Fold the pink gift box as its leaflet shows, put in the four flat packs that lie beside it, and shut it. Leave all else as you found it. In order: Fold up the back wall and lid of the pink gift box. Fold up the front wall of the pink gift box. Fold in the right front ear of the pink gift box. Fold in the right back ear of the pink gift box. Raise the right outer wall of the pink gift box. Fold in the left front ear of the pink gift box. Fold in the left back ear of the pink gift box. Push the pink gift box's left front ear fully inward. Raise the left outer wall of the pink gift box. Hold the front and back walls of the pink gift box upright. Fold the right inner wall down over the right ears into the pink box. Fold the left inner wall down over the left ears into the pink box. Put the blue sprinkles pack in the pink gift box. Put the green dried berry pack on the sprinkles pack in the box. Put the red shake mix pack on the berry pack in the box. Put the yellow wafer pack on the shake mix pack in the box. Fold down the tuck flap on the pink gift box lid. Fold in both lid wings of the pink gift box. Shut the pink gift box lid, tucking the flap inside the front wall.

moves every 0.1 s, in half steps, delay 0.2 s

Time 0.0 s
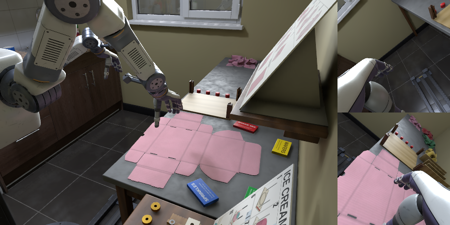C528 R493610445500600500544500590096t515488623i521606624m504606625r487607622l472604602e455501376 L425600546500600500456500410096t515512623i521394624m504394625r487393622l472396602e340590528

hold
R500496500 L500496500
R500484500e500484500 L500484500e500484500
R500468500e502468500 L500468500e500468500
R500452500e500454500 L500452500e500454500
R500444500e494450499 L500444498e502448500
R500446500e494450499 L500446500e502450502
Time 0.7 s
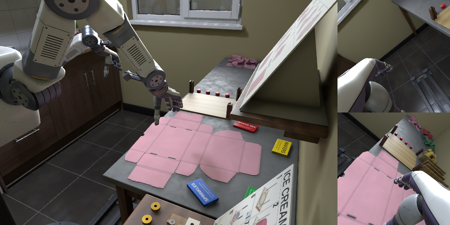C528 R493605445500600500544500590096t515488623i521606624m504606625r487607622l472604602e454496376 L425596546500600500456500410096t515512623i521394624m504394625r487393622l472396602e340585528

R500454500e498454500 L500454500e500454500
R500456500e500456500 L500456500e500456500
R500456500e500456500 L500456500e500456500
R500456500e500456500 L500456500e500456500
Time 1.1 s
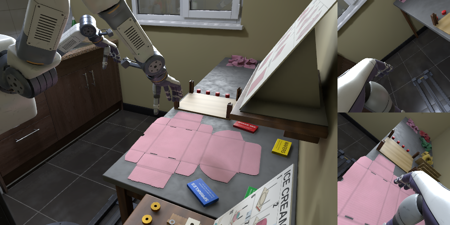C528 R493595445500600500544500590096t515488623i521606624m504606625r487607622l472604602e453486376 L425585546500600500456500410096t515512623i521394624m504394625r487393622l472396602e340575528

R500456500e500456500 L500456500e500456500
R500460500e504458499 L500460500e498458500
R500470500e510462502 L500470500e496464499
R500486500
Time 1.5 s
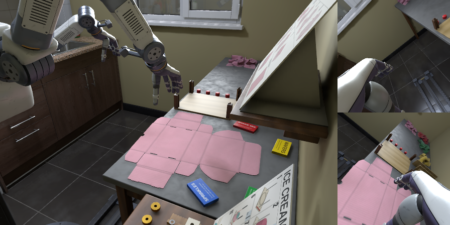C528 R493586445500600500544500590096t515488623i521606624m504606625r487607622l472604602e454477375 L425576546500600500456500410096t515512623i521394624m504394625r487393622l472396602e340566528

hold
hold
L500496502
hold
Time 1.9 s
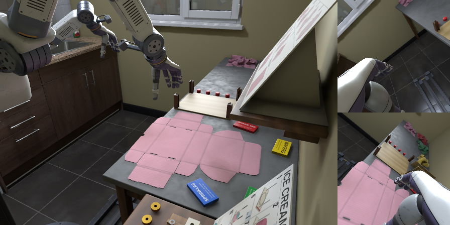C528 R493583445500600500544500590096t515488623i521606624m504606625r487607622l472604602e455475376 L425574546500600500456500410096t515512623i521394624m504394625r487393622l472396602e340564528

hold
B501500499
B503500494
B505500487
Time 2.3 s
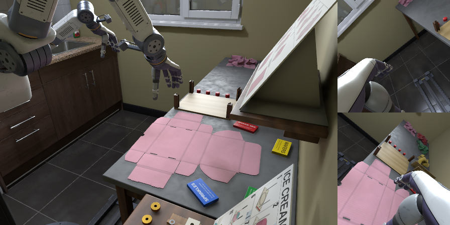C528 R493583445500600500544500590096t515488623i521606624m504606625r487607622l472604602e455475376 L425573546500600500456500410096t515512623i521394624m504394625r487393622l472396602e340563528

B509500479
B513500471
B516501463
B519501457
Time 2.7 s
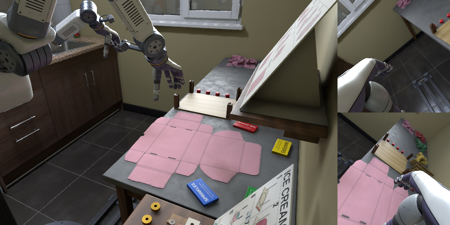C528 R495583441500600500548500588096t515488623i521606624m504606625r487607622l472604602e454475373 L432573545500600500452500412096t515512623i521394624m504394625r487393622l472396602e348563532

B523502451
B527504445
B530505439
B532506434
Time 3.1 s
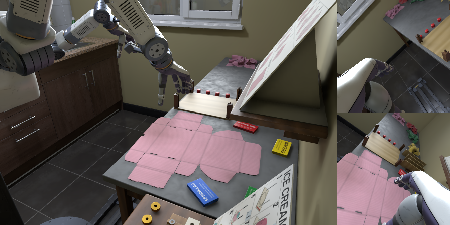C528 R501583429500600500560500580096t515488623i521606624m504606625r487607622l472604602e450475367 L452573541500600500440500420096t515512623i521394624m504394625r487393622l472396602e369563539

B535509429
B538512424
B539514422
B540517419
